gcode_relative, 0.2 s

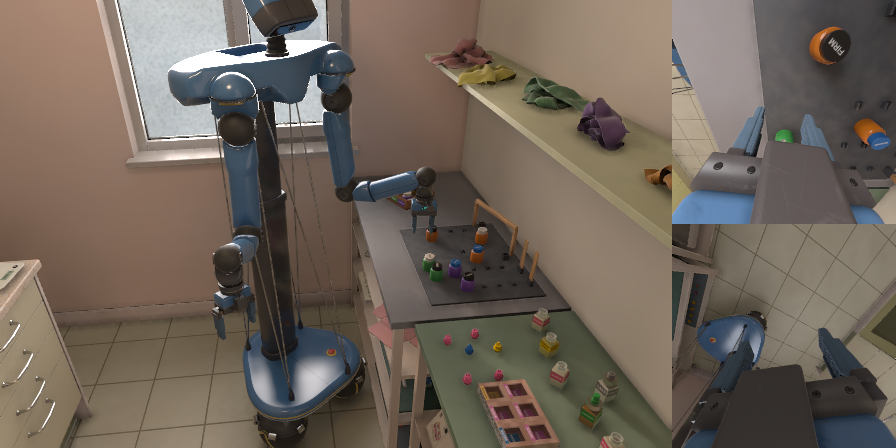R 336 -470 992, 5 -5 -100, 0 -100 5, 94. L 391 363 974, 1 0 -100, 77 63 1, 54. Base. Camera 1309 -1026 1947, -61 61 -50, 71 70 -2

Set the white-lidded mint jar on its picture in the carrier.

T2 G91 G1 X35.8 Y-27.7 Z0.1 A-0.2 B0.3 C1.8 S53.7
